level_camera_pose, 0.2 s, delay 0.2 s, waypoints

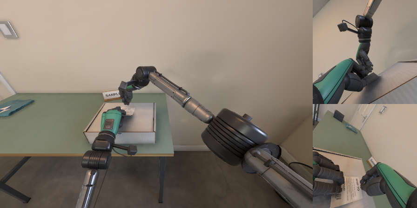R -154 315 487, -12 99 9, -81 -15 57, 0, tips 15 41 124, 21 51 125, 4 50 125, -12 51 122, -28 53 109. L -157 336 408, 3 51 86, -1 86 -51, 0, tips 15 -42 124, 21 -53 125, 4 -53 125, -12 -48 121, -28 -50 110. Base. Head 0 22. Camera 444, 0 56 83, 100 0 0
R462579372488599509419485557000t500500500i500500500m500500500r500500500l500500500 L461584352503551586499586449000t500500500i500500500m500500500r500500500l500500500 B500500500 E500500

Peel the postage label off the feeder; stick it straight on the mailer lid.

R460584371488599509419485557000t500503499i499497499m500499499 L461585352503558582499582442000t501489496i499508497m500504498 B500499500 E499501
